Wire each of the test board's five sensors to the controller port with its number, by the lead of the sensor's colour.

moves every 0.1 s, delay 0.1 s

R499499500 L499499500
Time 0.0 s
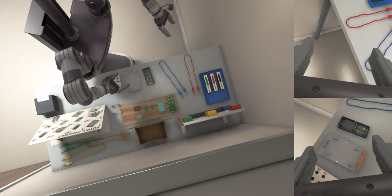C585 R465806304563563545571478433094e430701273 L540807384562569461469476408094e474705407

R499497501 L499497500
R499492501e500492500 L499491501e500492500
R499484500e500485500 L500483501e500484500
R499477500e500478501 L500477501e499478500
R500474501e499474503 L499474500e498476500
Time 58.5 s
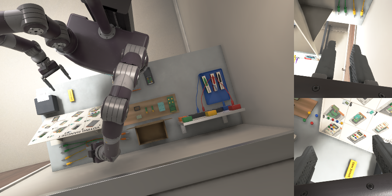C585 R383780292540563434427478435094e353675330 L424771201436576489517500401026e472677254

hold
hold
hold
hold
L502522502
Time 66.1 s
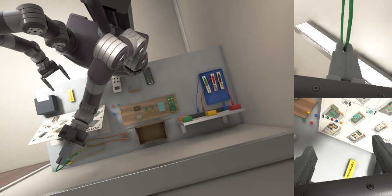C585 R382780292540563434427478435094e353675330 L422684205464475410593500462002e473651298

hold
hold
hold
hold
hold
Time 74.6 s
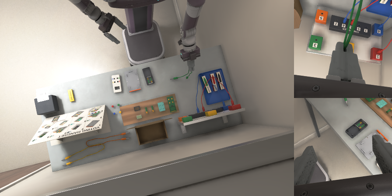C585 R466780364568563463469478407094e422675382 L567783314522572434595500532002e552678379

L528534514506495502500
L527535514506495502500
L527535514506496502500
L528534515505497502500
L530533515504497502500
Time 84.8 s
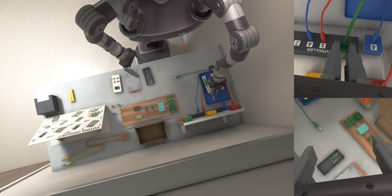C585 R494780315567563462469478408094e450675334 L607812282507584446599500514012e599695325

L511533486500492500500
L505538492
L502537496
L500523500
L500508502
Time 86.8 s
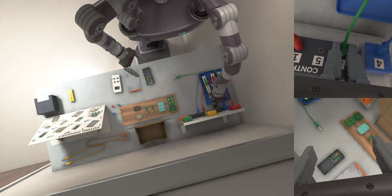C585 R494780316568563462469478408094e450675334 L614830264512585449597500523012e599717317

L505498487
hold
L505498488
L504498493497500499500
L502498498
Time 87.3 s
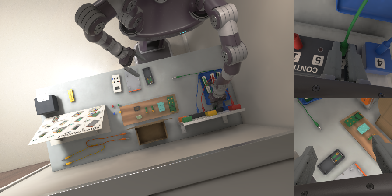C585 R494780316568563462469478408094e450675334 L614830263512585449597500523012e599717317

L501499501
L501499503
L500499504
hold
hold
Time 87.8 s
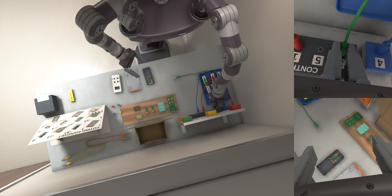C585 R494780315567563462469478408094e450675334 L614830264513584447597500523012e599716317

L500499502
hold
hold
hold
L500499502500500500514
hold
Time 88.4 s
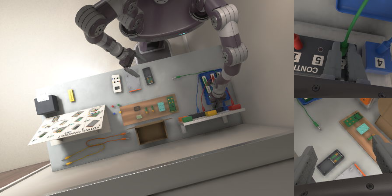C585 R494780315567563462469478408094e450675334 L614830264513584447597500523021e599716317

hold
hold
L497495506500502500500
L490485519500508500500
L481481530500516500500
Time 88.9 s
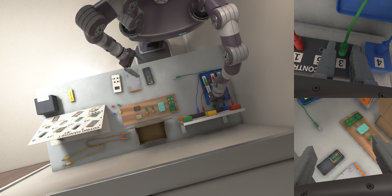C585 R494780315568563462469478408094e450675334 L612827267510584447598500519026e599713318

L473489537500526500500
L467499539500533500500
L466504539500535501500
L466505539500535501500
L465504540500535501500
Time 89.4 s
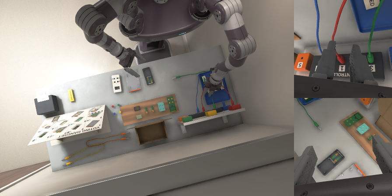C585 R494780315568563462469478408094e450675334 L598826285484584448595499470026e603708322

L465504540500536501500
L465504541500536501500
L466504543500535500500
L467505543500535500500
L468506542500533501500
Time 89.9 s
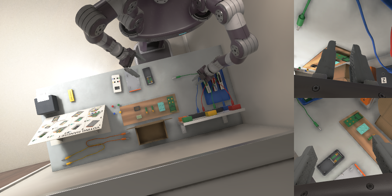C585 R494780315567563462469478408094e450675334 L580828306456584468558499419026e606710324

L470509538500527501500
L476509531501519500500
L488505517501510500500
hold
hold
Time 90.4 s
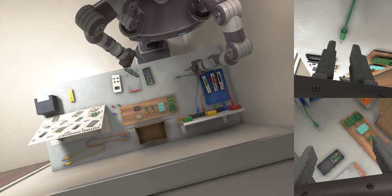C585 R494780315568563462469478408094e450675334 L569831320447584486526500403026e603714322

L500499501
hold
L496505500
L487517497
L479527495
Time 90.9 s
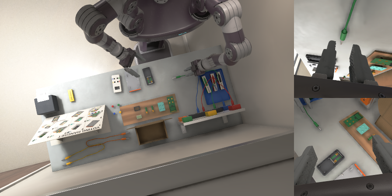C585 R494780315567563462469478408094e450675334 L566835319447584486526501403026e600718321

L477530494499499500500
L481527495
L488520497
L494512499
L498505500
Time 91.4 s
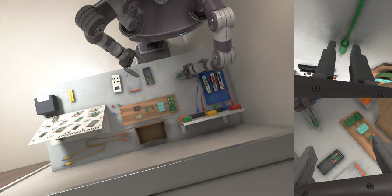C585 R494780315567563462469478408094e450675334 L558847317447584486527500404026e591730318

hold
hold
L500499501500500500474
hold
hold
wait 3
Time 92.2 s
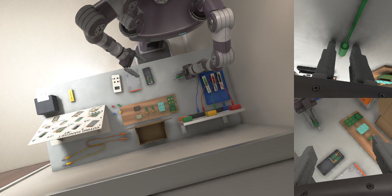C585 R494780315568563462469478408094e450675334 L557848317447584485527500404024e591731318

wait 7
L500499500
hold
hold
hold
L502480504500494500500
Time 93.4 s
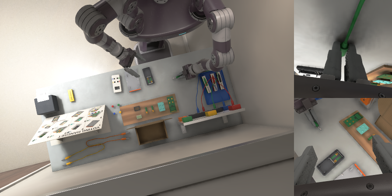C585 R494780315568563462469478408094e450675334 L557848316447584485527500404012e591731318

L503459506500487500500
L503451507500484500500
L503451507500484501500
L503450506500483501500
L501449503500481501500
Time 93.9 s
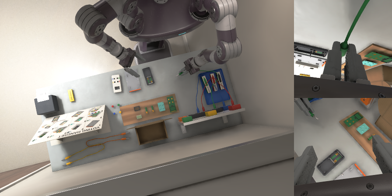C585 R494780315568563462469478408094e450675334 L559824319454584471552500415012e590708323

L498449499500478501500
L494449495500475501500
L492448492499473501500
L492450488499472500500
L493462479500470500500
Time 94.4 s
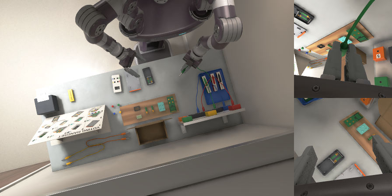C585 R494780315568563462469478408094e450675334 L557797316472584453585499447012e574680334

L493476468500469501500
L494492458499470501500
L495504452499471500500
L496510450499472500500
L496510451499473500500
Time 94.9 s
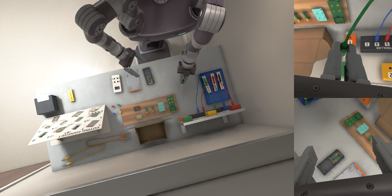C585 R494780315567563462469478408094e450675334 L554794293500583445600500499012e557677335

L498512456500478500500
L500513461500485500500
L505515465499492500500
L508515470499497500500
L507509482
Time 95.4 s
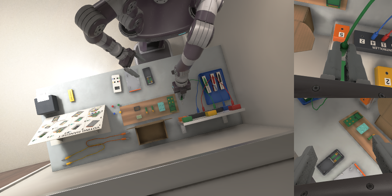C585 R494780315567563462469478408094e450674334 L554801272513583446597500524012e553688325

hold
hold
hold
hold
hold
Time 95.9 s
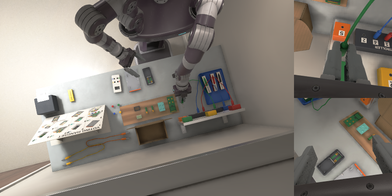C585 R494780315568563462469478408094e450675334 L554802271513583446597500523012e554689324

hold
hold
L501499501
L501499501
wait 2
L506497484
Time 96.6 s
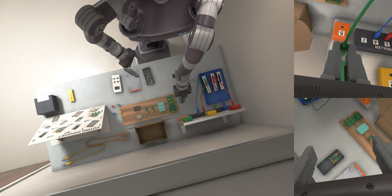C585 R494780315568563462469478408094e450675334 L555802270513583446597500523012e554689324

L510495469
L509497471
L506498481
L505498487
L504498489500499500500
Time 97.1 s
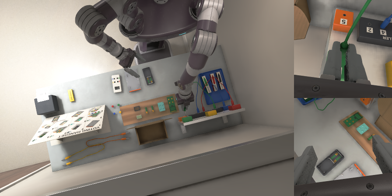C585 R494780315568563462469478408094e450675334 L558801258513583446597500523012e558691319

L504498488
L506498485
L507499486
L506499486
L506499486
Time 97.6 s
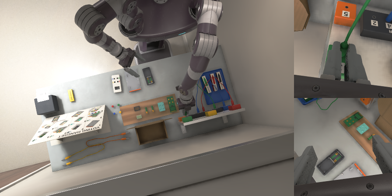C585 R494780315568563462469478408094e450675334 L559801252512584447597500523012e559693317

L506499487
L506499488
L507499487
hold
hold
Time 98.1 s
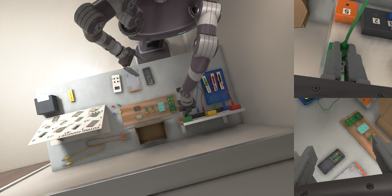C585 R493780316568563462469478408094e450675334 L559801250512585448597500523012e560694316

L505499493
L503499498
L503500501
L502500504
hold
